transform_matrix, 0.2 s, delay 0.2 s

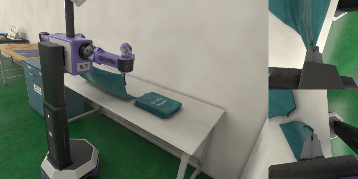R 319 -306 263, -8 0 -100, -100 -2 8, 4. L 312 301 263, -8 0 -100, -100 -1 8, 3. Base. Camera -655 -1222 696, 72 58 -38, 65 -75 9
right matrix: 0.020 -0.997 -0.077 0.319 -1.000 -0.020 -0.001 -0.306 0.000 0.077 -0.997 0.263; gripper: 0.004
left matrix: 0.014 -0.997 -0.079 0.312 -1.000 -0.014 -0.003 0.301 0.002 0.079 -0.997 0.263; gripper: 0.003
base: 0.000 0.000 0.000

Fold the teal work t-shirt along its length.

right matrix: 0.020 -0.983 -0.180 0.299 -1.000 -0.019 -0.003 -0.307 -0.001 0.180 -0.984 0.264; gripper: 0.003
left matrix: 0.014 -0.982 -0.189 0.292 -1.000 -0.014 -0.001 0.301 -0.002 0.189 -0.982 0.263; gripper: 0.002
base: 0.000 0.000 0.001
